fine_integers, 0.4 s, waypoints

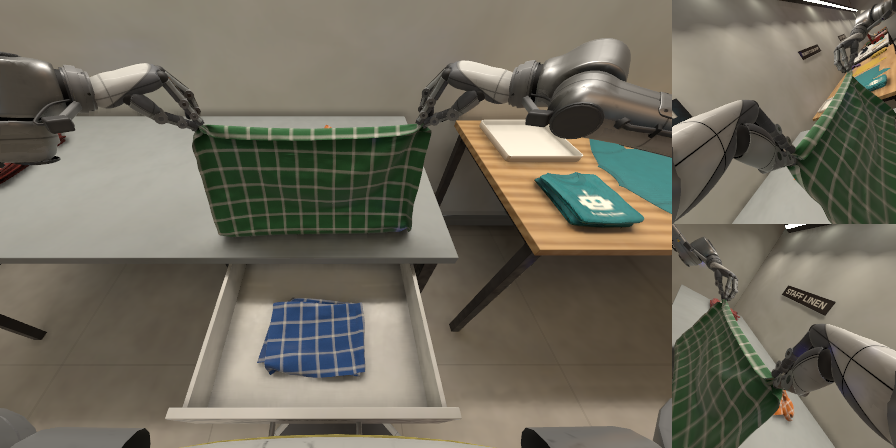R 629 -182 1121, 33 44 -83, 51 66 55, 0, tips 17 43 135, 26 54 136, 6 54 135, -11 52 131. L 624 288 1119, 37 -42 -83, -55 62 -55, 0, tips 17 -41 136, 25 -56 136, 7 -55 136, -11 -52 131. Base. Head 0 49. Camera 133 0 1362, 66 0 -75, 0 -100 0
62871,-18190,112089,9184,26954,8137,0,1728,4346,13513,2641,5400,13571,607,5393,13544,-1138,5159,13091,62425,28771,111896,-10009,26424,-7997,0,1688,-4124,13556,2484,-5591,13626,652,-5492,13641,-1135,-5165,13133,0,0,0,-14,8489

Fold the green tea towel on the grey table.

67946,-18086,108250,9551,26806,7910,34,1994,6376,12774,2202,4112,13104,580,4857,13268,-1137,5209,13168,67565,29011,108061,-10373,26277,-7871,0,1985,-6407,12756,2166,-4148,13044,597,-4793,13298,-1136,-5160,13134,12,1,0,-2,8489
